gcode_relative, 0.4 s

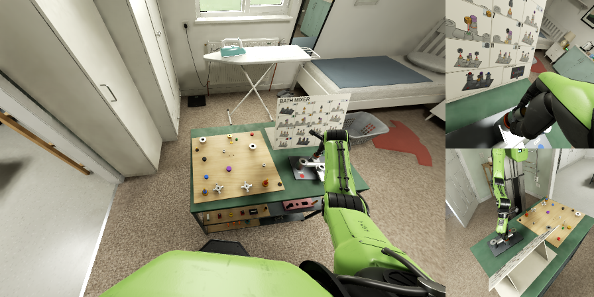R 624 -461 104, 0 0 -100, 68 -73 0, 14, tips 15 27 124, 15 67 125, 7 44 63, -10 42 56. Base. Camera 124 6 734, 60 5 -80, 9 -100 0

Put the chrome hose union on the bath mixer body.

G91 G1 X0.0 Y0.5 Z-8.4 A0.0 B0.1 C0.7 S0.5
